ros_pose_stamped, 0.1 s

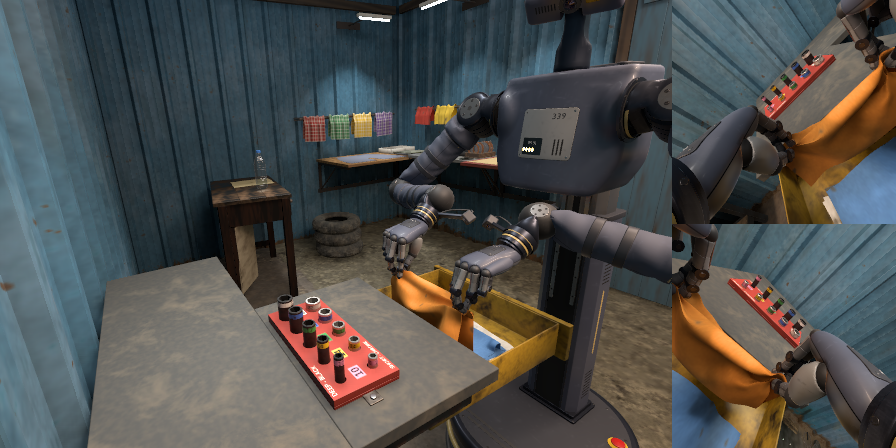R 477 -110 845, 36 -1 -93, 92 17 35, 0, tips 16 30 123, 23 44 124, 5 42 123, -10 42 56, -22 41 51. L 469 78 843, 35 0 -94, -92 20 -35, 0, tips 17 -40 123, 25 -53 125, 5 -53 124, -10 -43 56, -22 -42 51. Base. Camera 975 490 1207, -47 -83 -29, -86 51 -5
right_pose: {position: {x: 0.4768, y: -0.1098, z: 0.8455}, orientation: {x: 0.634, y: 0.752, z: 0.116, w: 0.142}}
right_gripper: {position: 0.0000}
right_thumb: {thumb_x: 0.0159, thumb_y: 0.0298, thumb_z: 0.1232}
right_index: {index_x: 0.0234, index_y: 0.0444, index_z: 0.1237}
right_middle: {middle_x: 0.0049, middle_y: 0.0420, middle_z: 0.1228}
right_ring: {ring_x: -0.0105, ring_y: 0.0424, ring_z: 0.0561}
right_little: {little_x: -0.0217, little_y: 0.0415, little_z: 0.0511}
left_pose: {position: {x: 0.4693, y: 0.0785, z: 0.8427}, orientation: {x: -0.624, y: 0.761, z: -0.114, w: 0.138}}
left_gripper: {position: 0.0000}
left_thumb: {thumb_x: 0.0168, thumb_y: -0.0399, thumb_z: 0.1234}
left_index: {index_x: 0.0250, index_y: -0.0530, index_z: 0.1254}
left_middle: {middle_x: 0.0054, middle_y: -0.0532, middle_z: 0.1240}
left_ring: {ring_x: -0.0099, ring_y: -0.0428, ring_z: 0.0559}
left_little: {little_x: -0.0216, little_y: -0.0419, little_z: 0.0511}
base: {forward: 0.0000, left: 0.0000, turn_left: 0.000}

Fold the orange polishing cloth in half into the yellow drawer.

right_pose: {position: {x: 0.4847, y: -0.1101, z: 0.8382}, orientation: {x: 0.632, y: 0.750, z: 0.123, w: 0.152}}
right_thumb: {thumb_x: 0.0164, thumb_y: 0.0455, thumb_z: 0.1182}
right_index: {index_x: 0.0203, index_y: 0.0371, index_z: 0.1200}
right_middle: {middle_x: 0.0050, middle_y: 0.0369, middle_z: 0.1196}
right_ring: {ring_x: -0.0098, ring_y: 0.0423, ring_z: 0.0560}
right_little: {little_x: -0.0213, little_y: 0.0415, little_z: 0.0511}
left_pose: {position: {x: 0.4773, y: 0.0781, z: 0.8357}, orientation: {x: -0.623, y: 0.759, z: -0.122, w: 0.144}}
left_thumb: {thumb_x: 0.0175, thumb_y: -0.0582, thumb_z: 0.1158}
left_index: {index_x: 0.0215, index_y: -0.0426, index_z: 0.1215}
left_middle: {middle_x: 0.0054, middle_y: -0.0461, middle_z: 0.1204}
left_ring: {ring_x: -0.0101, ring_y: -0.0428, ring_z: 0.0559}
left_little: {little_x: -0.0212, little_y: -0.0419, little_z: 0.0512}
